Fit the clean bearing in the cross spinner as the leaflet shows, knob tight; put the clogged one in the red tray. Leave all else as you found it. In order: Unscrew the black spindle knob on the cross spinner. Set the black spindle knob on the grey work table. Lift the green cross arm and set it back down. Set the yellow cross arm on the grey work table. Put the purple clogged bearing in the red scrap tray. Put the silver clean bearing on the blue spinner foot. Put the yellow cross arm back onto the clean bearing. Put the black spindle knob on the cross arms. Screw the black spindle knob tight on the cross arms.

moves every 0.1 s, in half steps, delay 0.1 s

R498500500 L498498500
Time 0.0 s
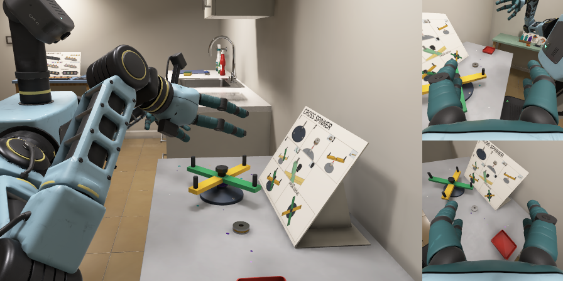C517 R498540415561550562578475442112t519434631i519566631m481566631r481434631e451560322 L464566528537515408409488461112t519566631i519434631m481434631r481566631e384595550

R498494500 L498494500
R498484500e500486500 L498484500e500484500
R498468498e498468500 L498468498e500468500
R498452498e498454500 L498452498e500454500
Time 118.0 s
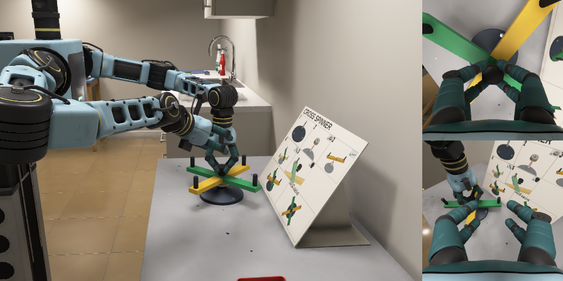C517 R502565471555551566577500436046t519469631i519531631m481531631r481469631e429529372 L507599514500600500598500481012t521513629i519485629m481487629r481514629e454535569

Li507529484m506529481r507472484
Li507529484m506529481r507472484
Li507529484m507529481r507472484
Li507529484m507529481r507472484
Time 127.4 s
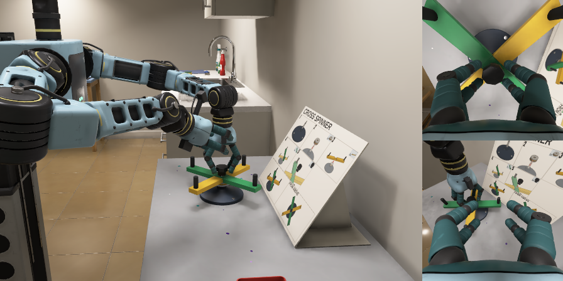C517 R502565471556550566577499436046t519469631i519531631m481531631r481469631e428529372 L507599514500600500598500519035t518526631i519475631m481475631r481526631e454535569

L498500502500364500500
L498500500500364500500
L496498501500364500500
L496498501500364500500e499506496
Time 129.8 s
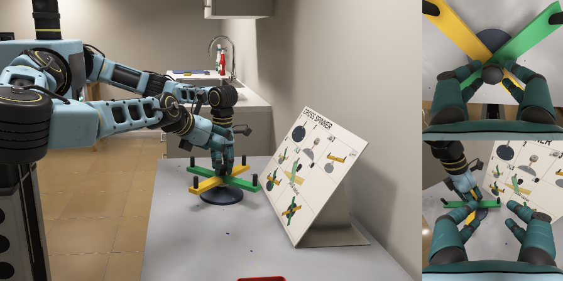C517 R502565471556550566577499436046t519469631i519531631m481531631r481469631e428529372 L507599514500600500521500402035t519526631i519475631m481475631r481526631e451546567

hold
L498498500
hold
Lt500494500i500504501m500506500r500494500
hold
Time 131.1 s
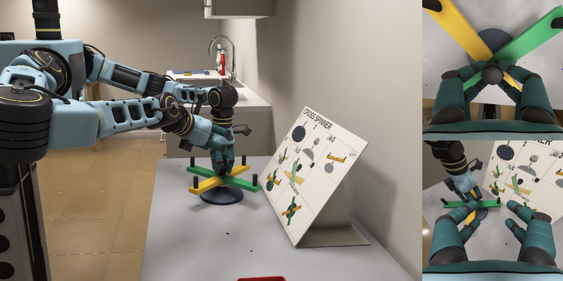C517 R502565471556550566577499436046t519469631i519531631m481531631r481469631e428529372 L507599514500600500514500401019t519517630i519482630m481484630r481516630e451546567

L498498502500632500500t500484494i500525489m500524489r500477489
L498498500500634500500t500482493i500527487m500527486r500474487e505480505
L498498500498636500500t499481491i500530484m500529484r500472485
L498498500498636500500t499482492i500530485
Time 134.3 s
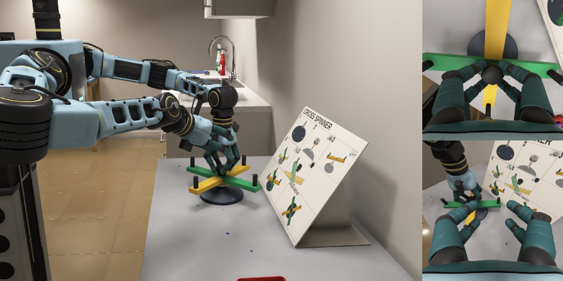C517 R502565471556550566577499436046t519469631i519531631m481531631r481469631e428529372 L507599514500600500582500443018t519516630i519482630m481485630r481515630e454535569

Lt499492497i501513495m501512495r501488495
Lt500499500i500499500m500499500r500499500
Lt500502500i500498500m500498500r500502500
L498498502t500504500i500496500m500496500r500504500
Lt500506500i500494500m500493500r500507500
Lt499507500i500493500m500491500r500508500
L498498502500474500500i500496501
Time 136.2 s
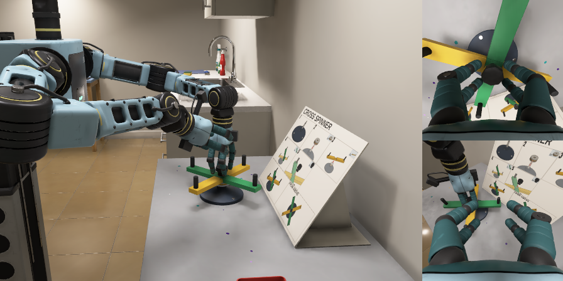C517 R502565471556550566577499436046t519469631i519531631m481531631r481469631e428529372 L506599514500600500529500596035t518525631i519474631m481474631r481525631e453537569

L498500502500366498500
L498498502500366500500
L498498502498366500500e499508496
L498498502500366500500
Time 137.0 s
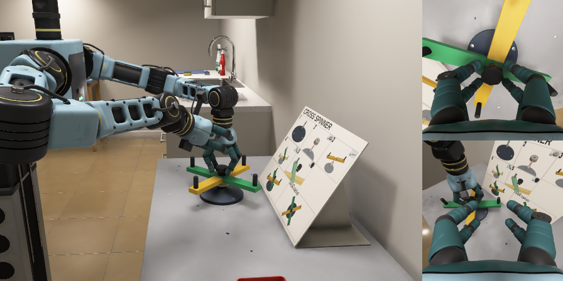C517 R502565471556550566577499436046t519469631i519531631m481531631r481469631e428529372 L507599514500600500407500537035t518525631i519474631m481474631r481525631e452541568

L498498502500366500500
L498498500500364500500
L496500501500364498500
L496500501500366498500e497512496
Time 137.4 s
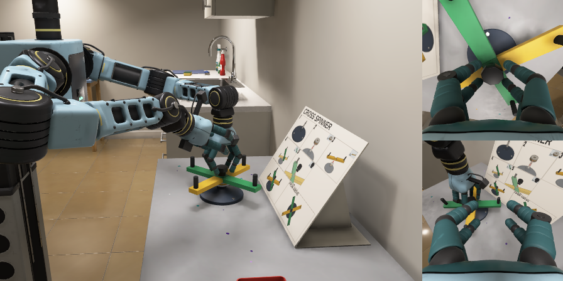C517 R502565471556550566577499436046t519469631i519531631m481531631r481469631e428529372 L507599514499600500413500451035t518525631i519474631m481474631r481525631e452542568

L496500501500366498500
L498498502500366500500
L498498502500366500500
L498498500500390500500
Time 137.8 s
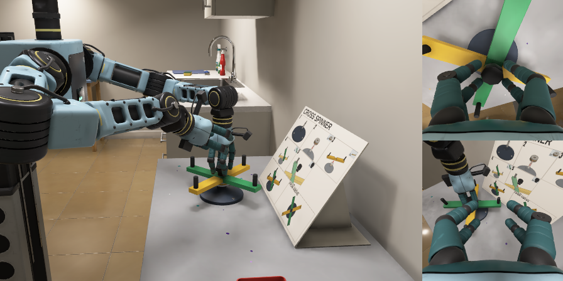C517 R502565471556550566577499436046t519469631i519531631m481531631r481469631e428529372 L507599514500600500474500403035t518525631i519474631m481474631r481525631e451545567

L498498500500432500500
L496500501
L496500503
L496500503500498498500
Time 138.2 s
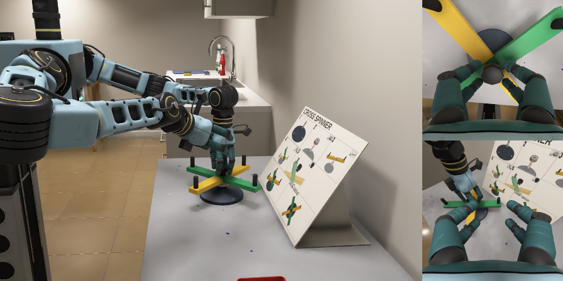C517 R502565471556550566577499436046t519469631i519531631m481531631r481469631e428529372 L507599514499600500522500403035t518525631i519474631m481474631r481525631e451547566

L498498502
hold
Lt500494500i500506500m500506500r500495500
hold
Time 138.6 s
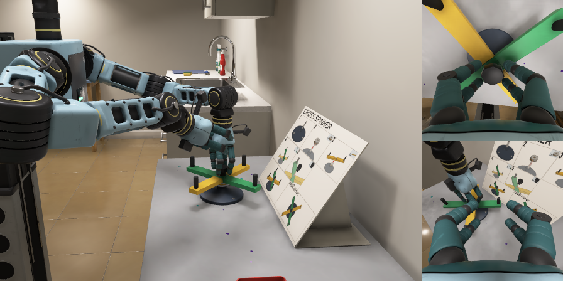C517 R502565471556550566577499436046t519469631i519531631m481531631r481469631e428529372 L507599514500600500523500403035t518525631i519474631m481474631r481525631e450547567

Lt500494500r500494500
Lt500495500i500506500m500506500r500494500
Lt500496498i500506498m500506498r500494498
Lt500490496i500515494m500515494r500486494
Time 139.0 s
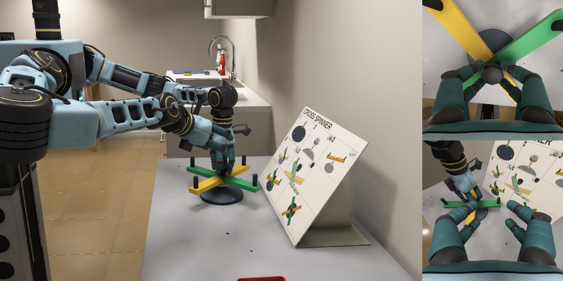C517 R502565471556550566577499436046t519469631i519531631m481531631r481469631e428529372 L507599514500600500523500403024t518519632i519480631m481480631r481520631e450547567

L496500503500508500500t500485494i500522490m500522490r500480491
L496498503500546500500m500520492e504488501
L496498501500588500500m500519492
L496498501500618500500
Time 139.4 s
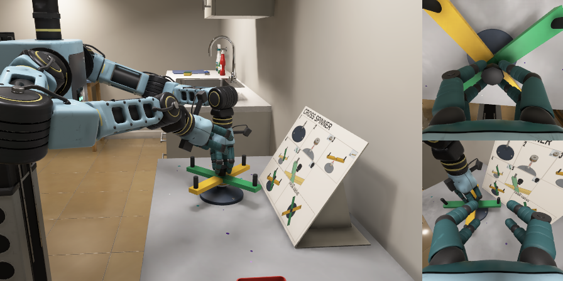C517 R502565471556550566577499436046t519469631i519531631m481531631r481469631e428529372 L507599514500600500516500401018t519517630i519483630m481484630r481516630e451547567

L498498500500630500500t500486494i500522490m500520491r500480491
L498498500500632500500t500485493i500525488m500523489r500478489
L498496500500634500500t500483493i500527487m500525488r500476488e507480503
L498496500500634500500t499484493
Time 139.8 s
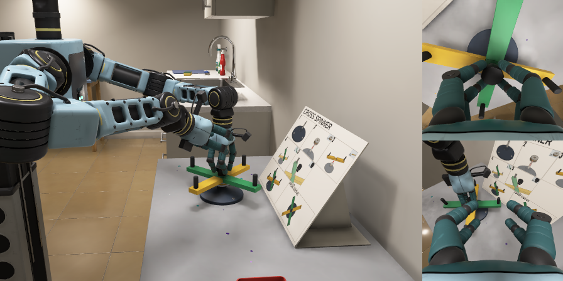C517 R502565472556550566577499436046t519469631i519531631m481531631r481469631e428529372 L507599514500600500447500415017t519516630i519483630m481484630r481516630e451544567

L498496500500634500500i500528486m500525487r500476488
L498496500500634500500i500527486
L498496500500634500500i500527487m500525488
L498496500500636502500e504484499
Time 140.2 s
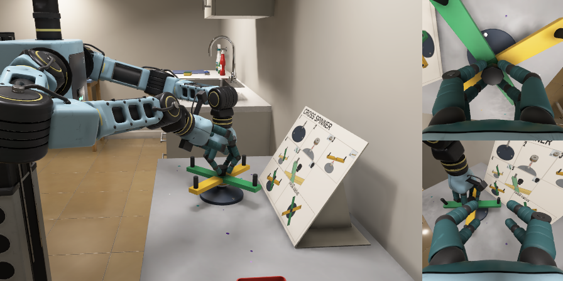C517 R502565472556550566577499436046t519469631i519531631m481531631r481469631e428529372 L507599514500600500403500478016t519516630i519483630m481484630r481516630e452542568

L496496501500636502500
L496498501500634500500
L496498501500634500500
L496496501500634500500i501526487m501524488r501477489
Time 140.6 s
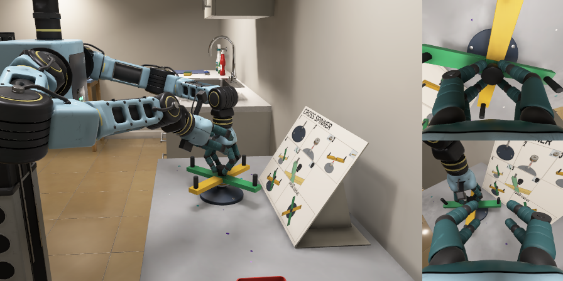C517 R502565472556550566577499436046t519469631i519531631m481531631r481469631e428529372 L507599514500600500411500545016t519516630i519483630m481484630r481516630e453540569

L496496501500634502500e504484497
L496496501500634502500
L496496501500634500500
L496496501500634500500
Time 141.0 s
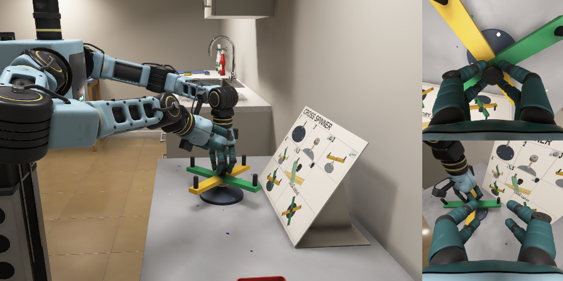C517 R502565471556550566577499436046t519469631i519531631m481531631r481469631e428529372 L507599514500600500479500598016t519516630i519483630m481484630r481516630e453538569

L496496501500636500500
L496498501500636500500e505486495
L496496501500634500500
L496496501500634500500
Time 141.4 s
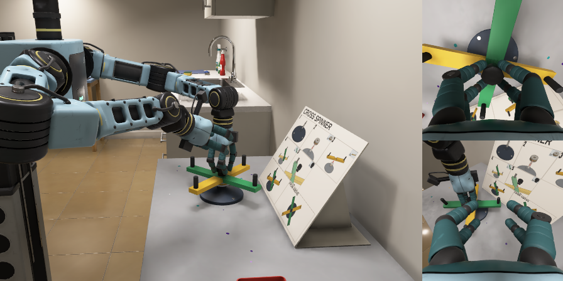C517 R502565471556550566577499436046t519469631i519531631m481531631r481469631e428529372 L507599514500600500555500584016t519516630i519483630m481484630r481516630e453537569

L496496501500634500500
L496496503500634500500
L496496503500634498500
L496496503500634498500
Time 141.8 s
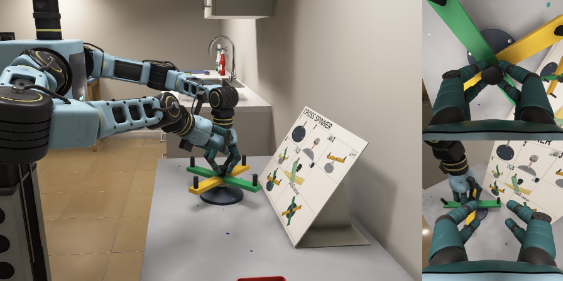C517 R502565471556550566577499436046t519469631i519531631m481531631r481469631e428529372 L507599514499600500598501520016t519516630i519483630m481484630r481516630e454535569

L496496503500628498500e502492500
L496496503500592500500
hold
Lt499485494i501526487m501524488r501477489
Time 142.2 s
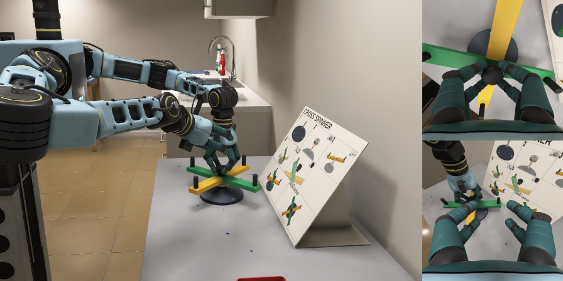C517 R502565471556550566577499436046t519469631i519531631m481531631r481469631e428529372 L507599514500600500587500450016t519516630i519483630m481484630r481516630e454534569

Lt499488495i501523489m501520490r501480491
Lt499491497i501518492m501516493r502485494
Li502518492m502516493r502485494
Lt499495498i501510496m501508497r501492497
Lt500499500i500501500m500501500r500499500
Lt500501500i500498500m500498500r500502500
Lt500503500i500496500m500496500r500503500
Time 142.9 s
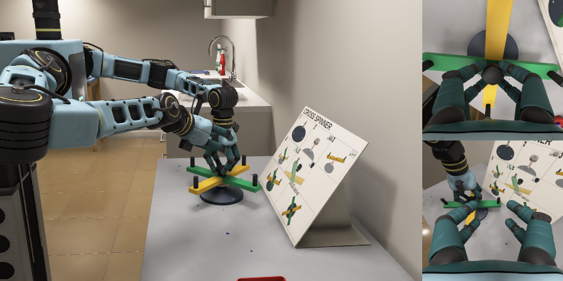C517 R502565471556550566577499436046t519469631i519531631m481531631r481469631e428529372 L507599514500600500583500444018t519517630i519483630m481484630r481517630e454534569

Lt500506500i500494500m500493500r500506500
Lt499507500i500493500m500492500r500507500
L498500500500476500500t499506500i500495500r500507500
L498500500500434500500t499503500i500498500r500504500
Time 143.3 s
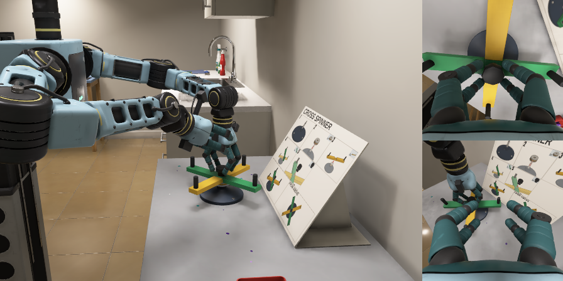C517 R502565471556550566577499436046t519469631i519531631m481531631r481469631e428529372 L507599514500600500583500445032t519524630i519476631m481476631r481523630e454534569

L498500500500396500500m500499500r500501500
L498498502500374500500t500500501e500502498
L498498502500368500500
L496498503500366500500r500500501
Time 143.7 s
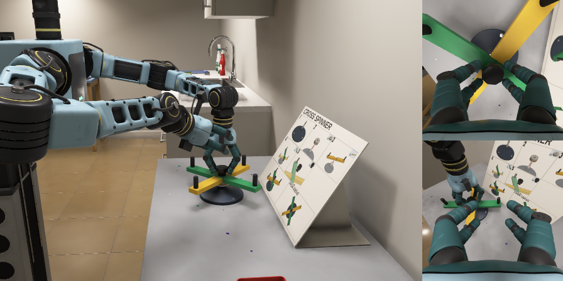C517 R502565471556550566577499436046t519469631i519531631m481531631r481469631e428529372 L507599514500600500600500500035t518526631i519475631m481474631r481526630e454535569

L496500503500366500500
L496500501500366500500
L498500500500366500500e501502496
L498498500500368500500
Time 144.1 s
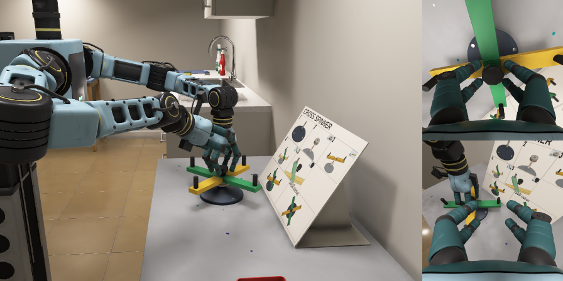C517 R502565471556550566577499436046t519469631i519531631m481531631r481469631e428529372 L507599514500600500571500571035t518526631i519475631m481474631r481526631e453536569

L498498502500368500500
L498498502500366500500
L496498503500366500500
L496500501500366500500
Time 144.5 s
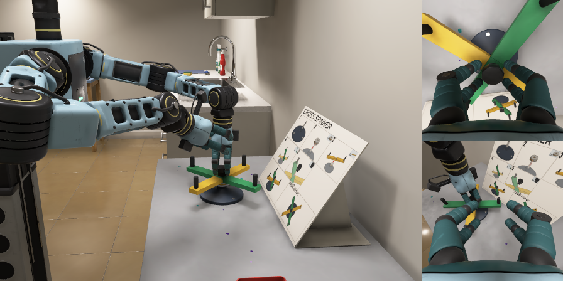C517 R502565471556550566577499436046t519469631i519531631m481531631r481469631e428529372 L507599514500600500500500600035t518526631i519475631m481474631r481526631e453537569

L496500501500366500500e499508496
L498500502500366500500
L498498502500366500500
L498498502500366500500
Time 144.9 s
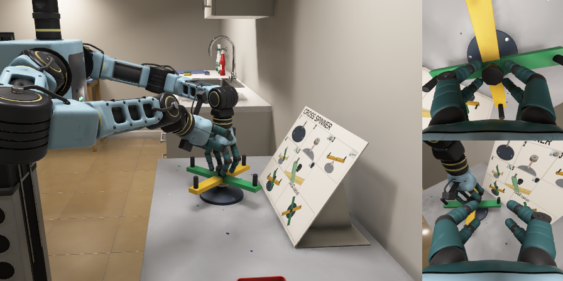C517 R502565471556550566577499436046t519469631i519531631m481531631r481469631e428529372 L507599514500600500429500570035t518526631i519475631m481474631r481526631e453539568

L498498500500366498500
L496500503500366498500e498510498
L496500503500390498500
L496500503500432500500
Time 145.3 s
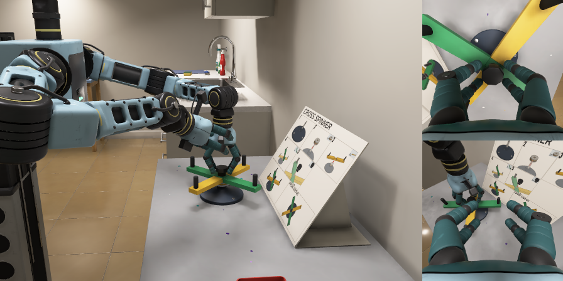C517 R502565471556550566577499436046t519469631i519531631m481531631r481469631e428529372 L507599514500600500400500509035t518526631i519475631m481474631r481526631e452541568

hold
hold
hold
hold
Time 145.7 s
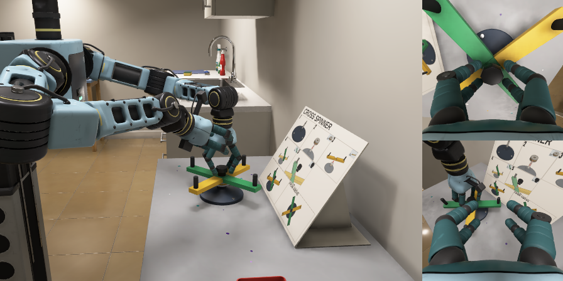C517 R502565471556550566577499436046t519469631i519531631m481531631r481469631e428529372 L507599514500600500402500479035t518526631i519475631m481474631r481526631e452542568

hold
hold
L498498502
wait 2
Lt500489500i500511501m500511501r500489500
hold
Lt500497499i500503500m500503500r500495499
Lt500490496i500515494m500514494r500484494
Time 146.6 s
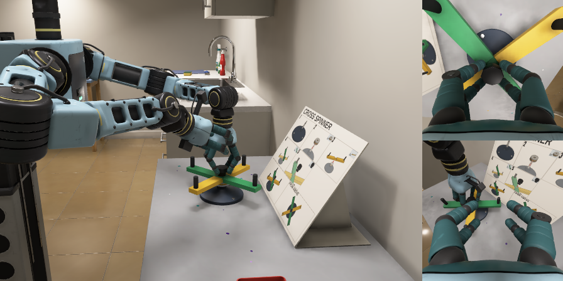C517 R502565471556550566577499436046t519469631i519531631m481531631r481469631e428529372 L507599514500600500402500479022t518519632i519480632m481480631r481520632e452542568

Lt500483492i500526487m500525487r500474487
L496498503500508500500r500475488
L496496503500546500500t500484493i500525488m500524489r500476488
L496496503500588500500
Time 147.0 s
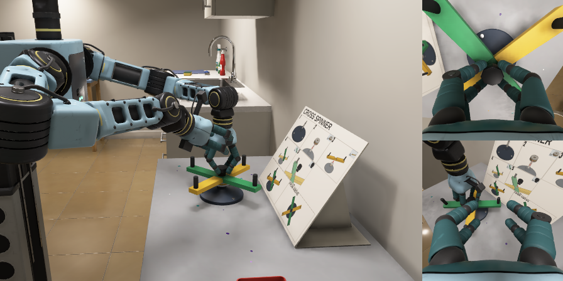C517 R502565471556550566577499436046t519469631i519531631m481531631r481469631e428529372 L507599514500600500402500482017t519516630i519483630m481483630r481516630e452542568

L496496503500618500500r500476488
L496496503500630500500t499483492i500529484m500527486r500472485e504484501
L496496503500634500500t499480491i500532482m500530484r500469483
L498496502500634500500t499478490i500535479m500533481r500466480
